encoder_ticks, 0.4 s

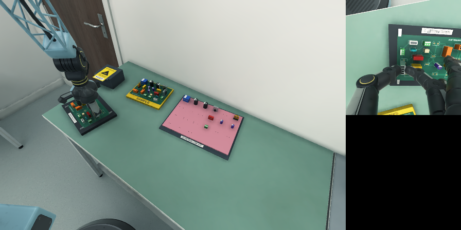R joints 11 38 12 120 -14 22 -34, 625 2 64, 3 4 -100, 69 72 5, 6, tips 0 -16 175, 30 99 175, 0 13 178, -30 99 175. Torso joints 561. Camera 96 -399 674, 66 4 -75, 7 -100 1
2175,2486,2188,3408,1884,2295,1658,6,0,-16,175,30,99,175,0,13,178,-30,99,175,561

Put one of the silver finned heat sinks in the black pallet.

2178,2494,2189,3408,1883,2285,1656,0,0,-9,173,30,99,175,0,1,173,-30,99,175,561
